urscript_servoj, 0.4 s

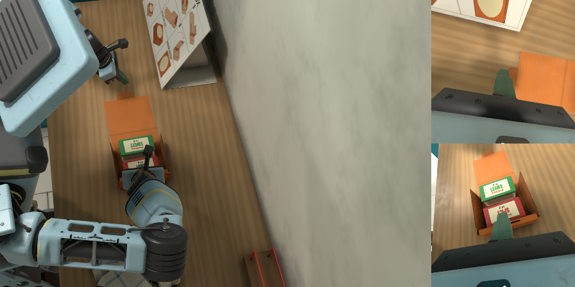R joints 112 26 -130 115 -146 13 48, 388 12 867, 11 70 -71, 99 -15 0, 0. L joints 102 77 -122 122 -144 42 65, 415 376 826, 47 -5 -88, -11 -99 0, 0. Torso joints 466. Base. Camera 246 -793 2281, 22 49 -84, 95 -30 7
servoj([1.9472, 0.4580, -2.2669, 2.0097, -2.5505, 0.2315, 0.8354]) # right
rq_move(255) # right
servoj([1.7815, 1.3505, -2.1280, 2.1269, -2.5157, 0.7403, 1.1289]) # left
rq_move(255) # left
set_torso([0.466])
set_base([0.000, 0.000, 0.0000])

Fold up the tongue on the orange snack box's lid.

servoj([1.9459, 0.4285, -2.3395, 1.9323, -2.4971, 0.0972, 0.7173]) # right
rq_move(254) # right
servoj([1.6896, 1.3132, -2.1201, 2.0476, -2.6095, 0.6786, 1.2116]) # left
set_base([0.000, 0.000, 0.0001])
